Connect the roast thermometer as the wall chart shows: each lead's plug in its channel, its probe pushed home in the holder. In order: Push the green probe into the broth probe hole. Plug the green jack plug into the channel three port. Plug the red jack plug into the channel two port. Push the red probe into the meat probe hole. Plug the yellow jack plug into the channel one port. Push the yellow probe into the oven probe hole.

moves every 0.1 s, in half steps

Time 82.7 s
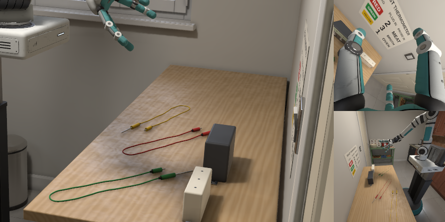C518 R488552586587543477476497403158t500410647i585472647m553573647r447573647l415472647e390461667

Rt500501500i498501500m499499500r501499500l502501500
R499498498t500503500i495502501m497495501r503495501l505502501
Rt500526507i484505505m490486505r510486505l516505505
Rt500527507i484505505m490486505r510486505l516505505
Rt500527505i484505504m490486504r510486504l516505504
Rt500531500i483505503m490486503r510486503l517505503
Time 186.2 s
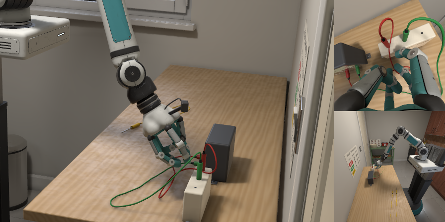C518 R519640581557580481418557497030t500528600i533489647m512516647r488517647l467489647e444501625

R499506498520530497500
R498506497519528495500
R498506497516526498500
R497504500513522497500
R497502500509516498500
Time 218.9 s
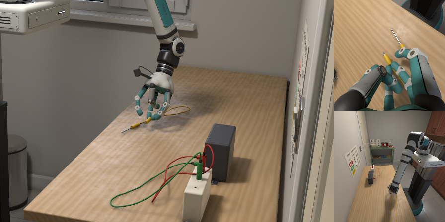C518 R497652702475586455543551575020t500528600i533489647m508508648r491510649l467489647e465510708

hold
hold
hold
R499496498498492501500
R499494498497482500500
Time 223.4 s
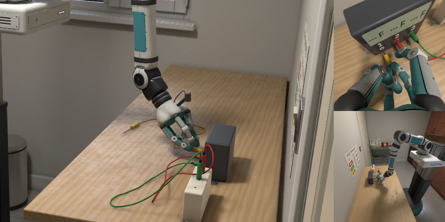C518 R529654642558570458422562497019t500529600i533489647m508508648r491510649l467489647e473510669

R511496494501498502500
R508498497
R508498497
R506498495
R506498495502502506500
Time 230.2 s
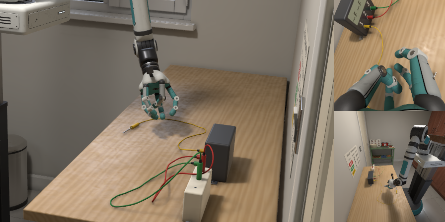C518 R504644685525574437460567562030t500528600i533489647m512516647r488516647l467489647e461500708

R450506576507536492500
R455506569508536494500
R462508558511536494500
R467510549511536494500
R471510541509536495500
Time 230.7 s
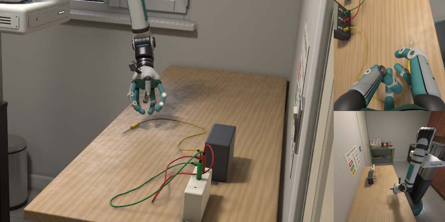C518 R493646702508577437488563576030t500529600i533489647m512516647r488516647l467489647e456503719

R475508536508536497500
R480510529508536497500
R483510524509536498500
R485510517509536498500
R489510512507536499500
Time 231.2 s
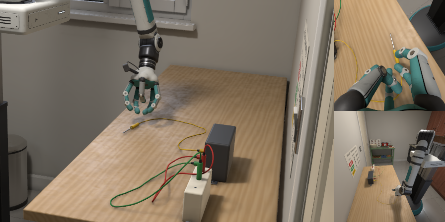C518 R488650710490581443517558580030t500528600i533489647m512516647r488516647l467489647e457506720

R491510507507534499500
R494508505506532501500
R497506502506526501500
R497504500504518499500
hold
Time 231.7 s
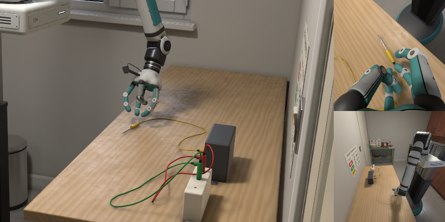C518 R487652711477584451536555576030t500528600i533489647m512516647r488516647l467489647e460509717

R498500497500502500500
hold
hold
R494514489
R491530482
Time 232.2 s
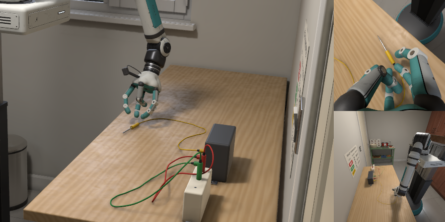C518 R486655710477584450536555576030t500529600i533489647m512516647r488516647l467489647e461510717

R492532486
R496522495503500500500
R497516500
R499512498
R497506500
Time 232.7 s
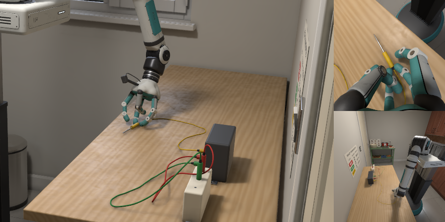C518 R486660709476584451536554576029t500529600i533489647m512515646r488515646l467489647e462516716

Rr500501500
Rm500502501r500503501
R498500497m500503501r501504501
Rm494495500r507496500
Rm494496500r507497500
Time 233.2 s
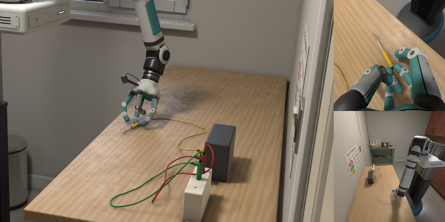C518 R486660709477584451536554576027t500528600i533489647m511515646r489515646l467489647e462516716

Rm493496500r507496500
Rm493496499r507496499
Rm492497499r507496499
Rm491496498r508496498
hold
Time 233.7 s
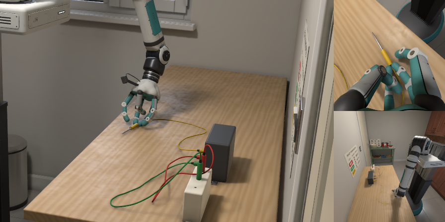C518 R486660709476584451536554576020t500528600i533489647m509510648r491510648l467489647e462516716

hold
hold
hold
R496484495506500495500
R493470491514500492500
R490452485524502488500
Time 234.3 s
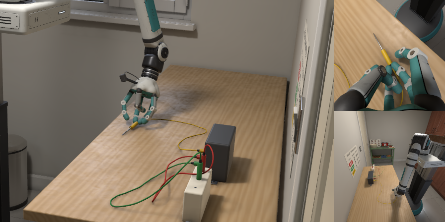C518 R485658708479587456537549579019t500529600i533489647m508509649r491509648l467489647e462510715

R488442479530502486500
R487440474532500485500
R487446474530500486500e475420443
R492466483519500492500
hold
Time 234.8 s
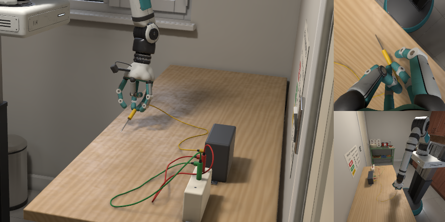C518 R483645703490597480542523588019t500528600i533489647m508509649r491509648l467489647e457488702

hold
R500500500500500500500
hold
hold
R500474487505504503500e487484480
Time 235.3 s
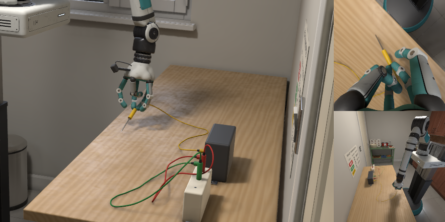C518 R483645703490597480542522588019t500528600i533489647m508509649r491509648l467489647e457488702

R504448473509510505500
R508434445513520507500
R514434422517528509500
R518444407518532506500
R520452403517532505500
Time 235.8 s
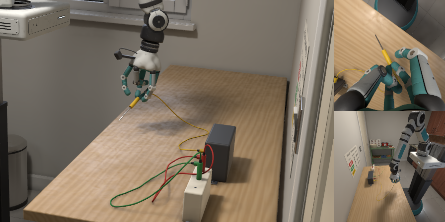C518 R487629688482598496558514580019t500528600i533489647m508509649r491509648l467489647e452477683

R517460399517532502500
R519464398516532498500
R519468395515532496500
R520472394513532494500
R519476395514530492500
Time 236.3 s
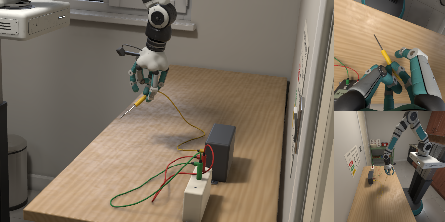C518 R493620660486598517580501560019t500529600i533489647m508509649r491509648l467489647e448473660

R519476395514528489500
R519478393513526487500
R518480394510524487500
R519482395509522485500
R522484396509522483500
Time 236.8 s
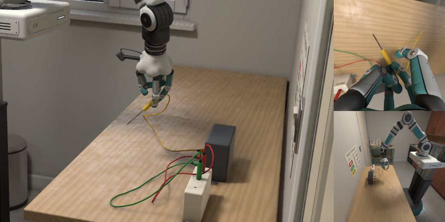C518 R499615631503595530591485538019t500528600i533489647m508509649r491509648l467489647e442474642

R520486394509520483500
R520488394508518481500
R522490396505516481500
R522488396503514478500
R521490399501514476500
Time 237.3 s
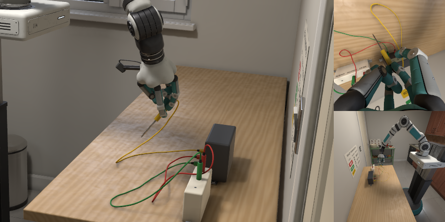C518 R506611602526590534592466521019t500528600i533489647m508509649r491509648l467489647e438480627

R523494397501512476500
R525494396500510474500
R523496397500510472500
R524498399498508468500
R525502400495506468500
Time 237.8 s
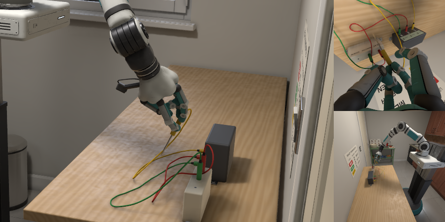C518 R514610573550581531582444513019t500529600i533489647m508509649r491509648l467489647e435491613

R525506403494506467500
R526508410494504464500
R522512429494502464500
R519514449492502468500
R513514472493502472500
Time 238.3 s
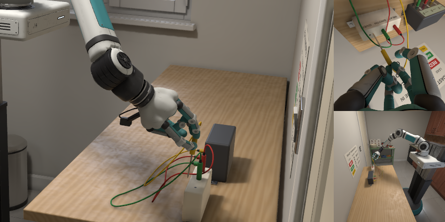C518 R521613551574563526561422515019t500528600i533489647m508509649r491509648l467489647e432509601

R508512488497502480500
R503506498498502488500
hold
hold
hold
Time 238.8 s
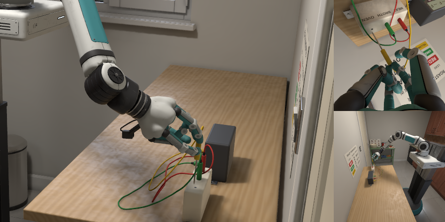C518 R522615548580556524553417515019t500528600i533489647m508509649r491509648l467489647e432513599

hold
hold
R499498506
R501498507
R501496507
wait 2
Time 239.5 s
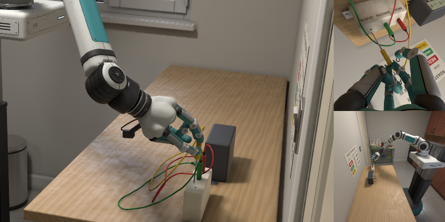C518 R523615549580556524553417515019t500528600i533489647m508509649r491509648l467489647e432513600

hold
R497500502501500494500
R497502502503500488500
R497502502
hold
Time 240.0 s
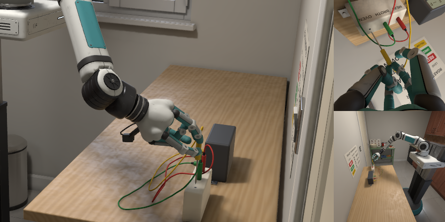C518 R522615549582551525549414514019t500528600i533489647m508509649r491509648l467489647e431515599

hold
hold
R498482501
R498466501
R498450504
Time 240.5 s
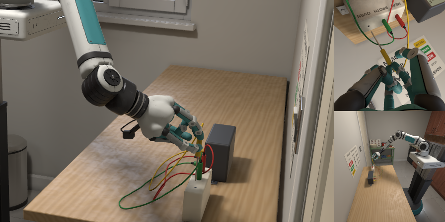C518 R523613549583551525549414514019t500528600i533489647m508509649r491509648l467489647e431512599

R498444504
R498444504
R498452504
R498462501
R498476501
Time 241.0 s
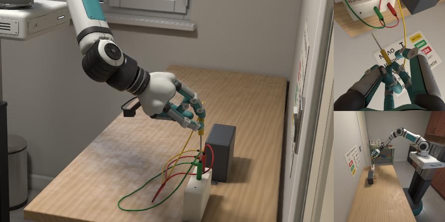C518 R522599549582551524549414514019t500528600i533489647m508509649r491509648l467489647e429503602

R498488504
R498494504
hold
hold
R504510499
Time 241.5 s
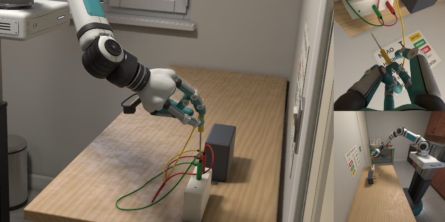C518 R522598549582551525549414514019t500528600i533489647m508509649r491509648l467489647e429502602

R509526498
R507542499
R501546502
R494546505
R491542505
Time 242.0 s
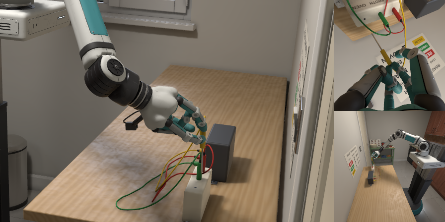C518 R524609549582551525549414514019t500529600i533489647m508509649r491509648l467489647e431511600

R491534505
R492524503
R494512502
R497502502
hold
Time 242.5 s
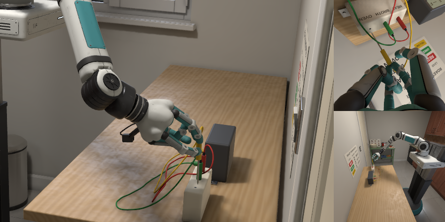C518 R522615549583551525549414514019t500529600i533489647m508509649r491509648l467489647e431515599

hold
R501498504501500504500
R501500504502500509500
hold
hold
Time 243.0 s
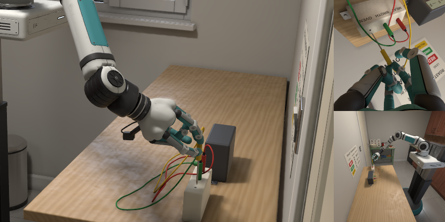C518 R523615549580554525552416514019t500528600i533489647m508509649r491509648l467489647e432514599

hold
R497500502500500503500
R497502505
R498506504501500502500
R498512504
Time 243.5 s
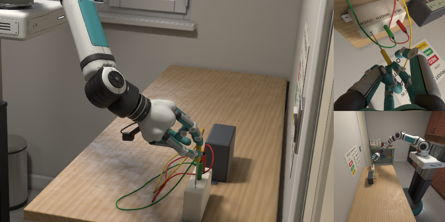C518 R522617550580555525554417513019t500528600i533489647m508509649r491509648l467489647e432515599

R497516502498500501500
R498518501
R500522503496500501500
R498522504494500499500
R497516502494500499500
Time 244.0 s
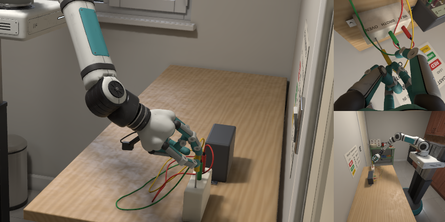C518 R522623550579556524554417516019t500529600i533489647m508509649r491509648l467489647e433519599

R497510502
R498504501
hold
R498500504
hold
Rm496497497r505497497
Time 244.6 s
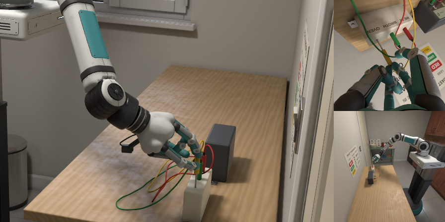C518 R522624549579556523554417516019t500529600i533489647m508509649r491509649l467489647e433519598

Rm493495495r508494496
Rm490493493r512492493
Rm486491491r513493493
Rm485493492r515492491
Rm485496493r516494491
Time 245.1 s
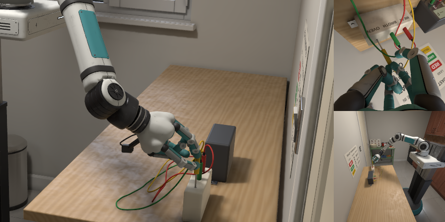C518 R522624549579556523554417516015t500528600i533489647m507506647r493506647l467489647e433519598

hold
hold
hold
hold
R502506503
R505512503
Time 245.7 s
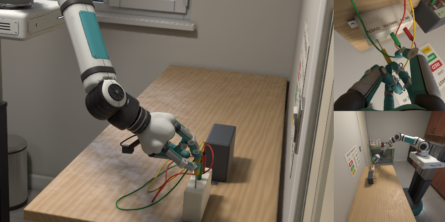C518 R523625549579556523554417516015t500528600i533489647m507506647r493506647l467489647e433520598

R502514503
R500512503
R501518504
R501520504m495499499r503500499
R499520506m492498498r504499498
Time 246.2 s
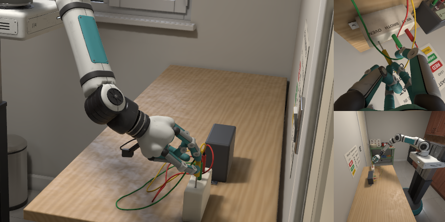C518 R522626549580555523553417516019t500528600i533489647m508510648r493510648l467489647e433523598

R502518506m490495497r505496497
Rr507491495
Rm489491494r508489494
Rm489489492r508488493
hold
R504518505
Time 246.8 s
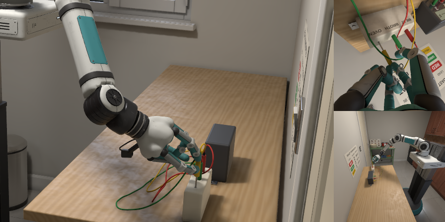C518 R522626549580555523552416517019t500529600i533489647m507509649r493509649l467489647e433523598

R502518503
R501518504
hold
R502516503
Rm498498497r506499497
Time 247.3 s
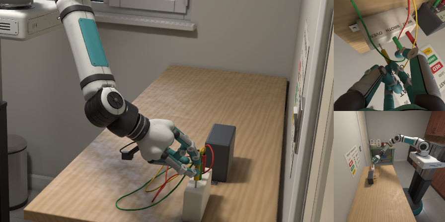C518 R523628549580556524553417516015t500528600i533489647m506506648r492506648l467489647e433524598

Rm498501498r509500496
Rm497503499r511501496
Rm493501497r513499495
Rm490499496r514498494
R499502506m486497495r514496494
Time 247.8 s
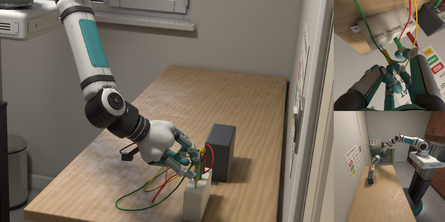C518 R522629549579556523554417516018t500528600i533489647m509509647r494509647l467489647e433524598

R498508507
R498514507
R499518506m496497498r502497498
R502520506m493493496r503493496
R502520506m492492495r505491494
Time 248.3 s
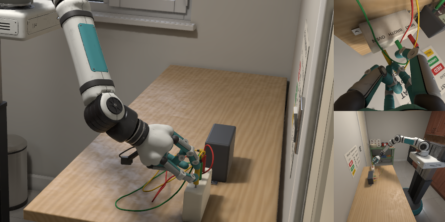C518 R522632549580556523553417516018t500529600i533489647m507508648r492508648l467489647e433526598

R499520506m491492495r508489493
R498518504m490492494r510490493
R498518504m489493493r512492493
R498520504
hold
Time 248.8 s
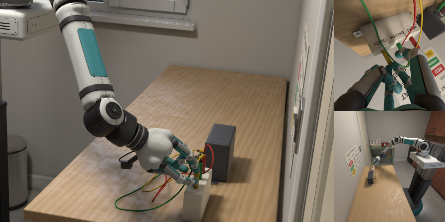C518 R522634549580555523553417516017t500528600i533489647m507508648r493508648l467489647e433529597

Rm497498498r504499498
Rm495496497r506497497
Rm494494495r508495495
Rm492491493r510491492
Rm490488492r511489492
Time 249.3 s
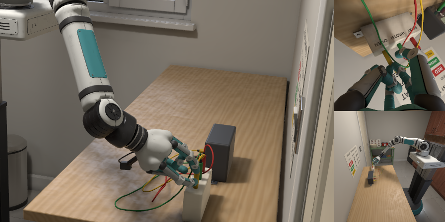C518 R522634549580555523553417516019t500528600i533489647m508510648r493510648l467489647e433529597

R502510506m490489492r510489492
R501504507
R501496507
R499490506
R498490504m497500499r504500499
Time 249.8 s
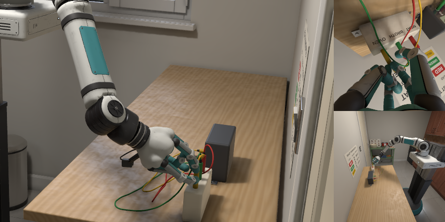C518 R523633550579556523554417516014t500529600i533489647m507504646r492504646l467489647e434527598

Rm495503500r506503500
Rm492505501r509506500
Rm490506500r510505499
Rm489505499r511504498
Rm498510501r502510501
Rm499510501
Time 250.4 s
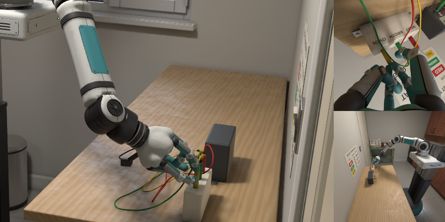C518 R522633550579557523554418516017t500529600i533489647m506508648r492509648l467489647e433527598

Rm500509501r501510501
Rm503507500r499508500
Rm507504500r496506500
Rm510503501r493504500
Rm505500501r495503501
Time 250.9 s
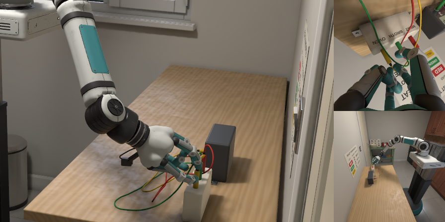C518 R522633550579556523554417516027t500528600i533489647m510516648r491515647l467489647e433527598

Rm501500500r498501500
Rm498500499
hold
Rm500501499
hold
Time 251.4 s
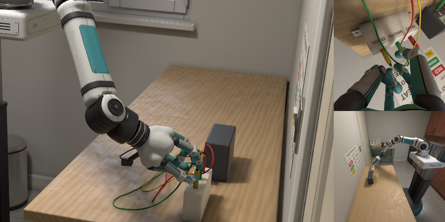C518 R522633550579556523554417516030t500529600i533489647m512516647r488516647l467489647e433527598

hold
R486490498
R475478494
R461456490
R450440489
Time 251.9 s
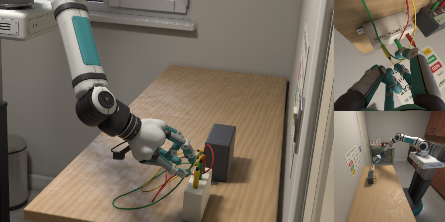C518 R516626548579556523554417516030t500528600i533489647m512516647r488516647l467489647e431521597

R441422491
R438414493
R448424498
R458440502
R464448503
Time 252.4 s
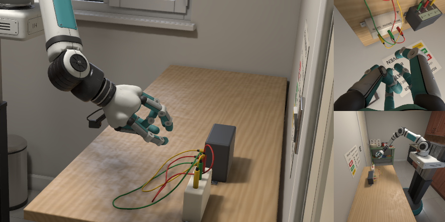C518 R502607546579556523554417516030t500528600i533489647m512516647r488516647l467489647e422502598

R467452503
R480470503
R491488502
hold
hold
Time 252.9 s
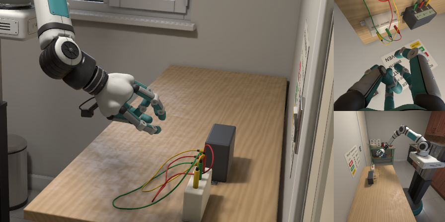C518 R499602546579556523554417516030t500528600i533489647m512516647r488516647l467489647e419497600

R482480507t500489519i487504500m500501500l513504500
R467460511t500456543i490503500m502503500r498504499l509503500e480472516
R462452510t500449542i496502500m504506500r496506500l504501500
R465454510t500459524i504499499m506508499r494509499l495499499
R468458508t500473508i509497500m507510500r493509500l491497499
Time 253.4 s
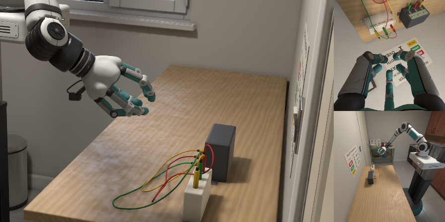C518 R491592548579556523554417516036t500478645i527491646m516522646r484523646l473491647e414489603

R472468507t500481502i511496500m507510500r493510500l489497500
R479474506t500483501i512496500m507510500r493510500l489496500
R482478507t500486500i511496500m507510500r493510500l489496500
R487484506t500488500i511497500m507510500r493510500l489496500
R490488503t500488500i511497500m507510500r493510500l489496500
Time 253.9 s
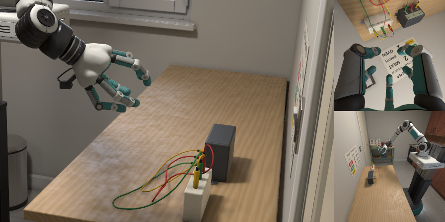C518 R486587549579556523554417516076t500453646i543486647m527537647r473537647l457486647e411484606

Rt500489500i512496500m507510500r493510500l488496500
Rt500489500i512496500m507510500r493510500l488496500
Rt500489500i512496500m507510500r493510500l488497500
Rt500489500i511496500m507510500r493510500l489497500
Rt500489500i511496500m507509500r493509500l489497500
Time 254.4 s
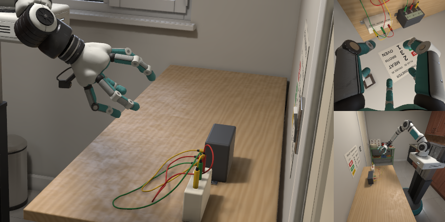C518 R486587549579556523554417516108t500438646i559481647m536550647r464550647l441481647e410484606

Rt500489500i511496500m507509500r493509500l489496500
Rt500488501i511497500m507509500r493509500l489496500
Rt500488501i511497500m507510500r493510500l489496500
Rt500489501i511497500m507510500r493510500l489496500
R498496504t500492500i511496500m507509500r493509500l489496500
